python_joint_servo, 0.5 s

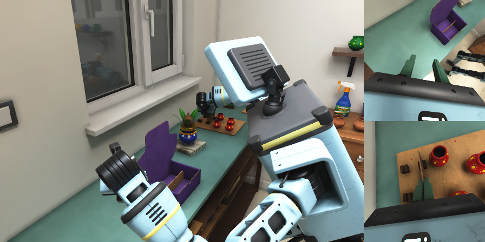R joints 124 80 -106 76 -125 88 111, 419 -753 55, -20 -61 -76, -95 33 -1, 2. L joints 95 53 -23 89 -80 104 -40, 550 340 262, 19 -62 -76, -96 -29 0, 44. Torso joints 324. Base. Camera 282 919 752, 18 -90 -40, -98 -19 0
right.servo_j([2.163, 1.391, -1.858, 1.331, -2.179, 1.531, 1.940])
right.gripper.move(0.002)
left.servo_j([1.658, 0.926, -0.397, 1.553, -1.390, 1.812, -0.690])
left.gripper.move(0.044)
torso.move(0.324)
base.move(0.000, 0.000, 0.000)

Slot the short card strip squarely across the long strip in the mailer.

right.servo_j([2.220, 1.421, -1.806, 1.374, -2.203, 1.614, 1.876])
right.gripper.move(0.000)
left.servo_j([1.658, 0.927, -0.397, 1.554, -1.390, 1.812, -0.690])
